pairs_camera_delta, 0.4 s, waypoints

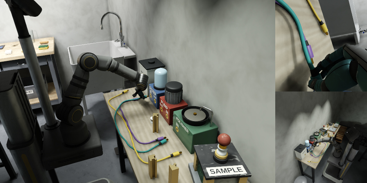R 31 34 1374, 36 71 61, -48 -42 77, 12, tips 14 27 104, 17 52 106, 3 51 105. Base. Camera 766, -5 -87 -50

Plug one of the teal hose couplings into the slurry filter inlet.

position x=+0 y=+0 z=+0 rotation rx=-0.6 ry=-1.0 rz=-0.1 grip=-12 thumb thumb_x=-1 thumb_y=+17 thumb_z=-6 index index_x=+0 index_y=-12 index_z=-5 middle middle_x=+1 middle_y=-4 middle_z=-2 | base forward=+0 left=+0 turn_left=+0.0
